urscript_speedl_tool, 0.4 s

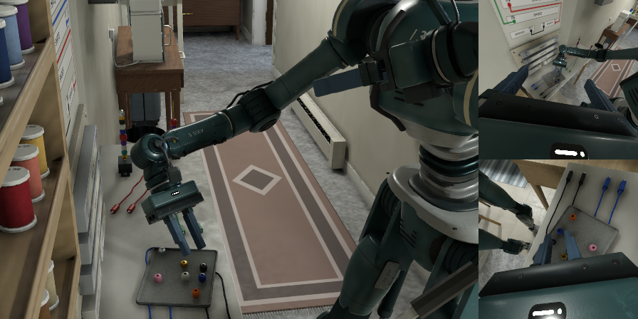R -81 651 966, 44 75 -50, -75 0 -66, 25. L 148 233 731, -68 43 60, 69 9 72, 110. Base. Camera 719, 1 43 90, 100 -2 0

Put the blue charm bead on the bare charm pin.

speedl(in_tool([0.012, 0.004, 0.059, 0.00, 0.00, 0.00]), a=5) # right
rq_move(197) # right
speedl(in_tool([0.000, 0.000, 0.000, 0.00, 0.00, 0.00]), a=5) # left
rq_move(0) # left
set_base([0.000, 0.000, 0.000])
